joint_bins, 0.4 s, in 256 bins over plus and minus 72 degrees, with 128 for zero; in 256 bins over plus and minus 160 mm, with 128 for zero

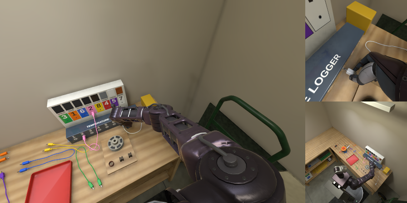R joints 56 21 -82 51 46 -66 150, 591 -172 40, 37 35 -86, -16 -89 -42, 3, tips 13 28 105, 14 49 105, 6 38 53, -9 37 47, -18 35 43. Torso joints 847. Base. Head -37 46. Camera 116 -51 724, 55 -42 -72, -60 -80 0

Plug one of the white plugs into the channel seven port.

128 127 128 126 128 129 127 0 129 131 127 129 125 127 128 128 128 128 128 128 128 128 128 128 128 128 128 128 128
